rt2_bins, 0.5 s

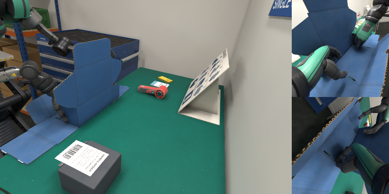R 530 -1 822, 42 -25 -87, 11 97 -23, 9, tips 16 34 123, 21 47 124, 12 69 127, -12 47 122, -28 49 110. L 525 208 864, -8 -50 -86, -76 59 -28, 55, tips 15 -12 124, 21 -82 125, 4 -82 125, -12 -82 122, -27 -84 110. Base. Camera 981 -407 1244, -29 83 -48, 92 37 9

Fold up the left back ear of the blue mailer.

0 128 128 128 128 128 128 255 128 128 128 128 128 128 128 128 128 128 128 128 128 128 128 133 188 130 94 198 196 109 128 128 128 128 128 128 128 128 128 128 128 128 128 128 128 128 128 128
